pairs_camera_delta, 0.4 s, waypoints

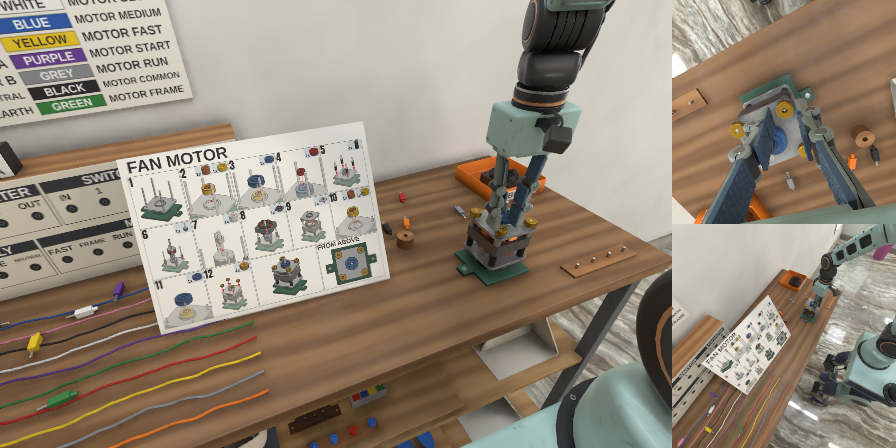R 282 -15 574, 6 80 59, -98 14 -10, 26. Base. Camera 489, -6 -81 -59

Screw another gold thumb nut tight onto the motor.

position x=+0 y=+0 z=+0 rotation rx=-3.4 ry=-44.3 rz=-32.7
